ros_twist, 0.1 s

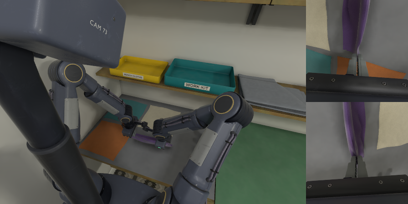R 432 -66 92, 41 0 -91, 91 -1 41, 3. L 432 119 89, 27 0 -96, -96 0 -27, 2. Base. Camera -117 -180 819, 74 24 -62, 32 -95 1

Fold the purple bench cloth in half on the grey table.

right_twist: {linear: {x: 0.053, y: -0.004, z: 0.076}, angular: {x: 0.01, y: 0.12, z: 0.00}}
right_gripper: {position: 0.006}
left_twist: {linear: {x: 0.051, y: 0.001, z: 0.078}, angular: {x: -0.02, y: -0.09, z: 0.00}}
left_gripper: {position: 0.000}
cmd_vel: {linear: {x: 0.000, y: 0.000}, angular: {z: 0.00}}
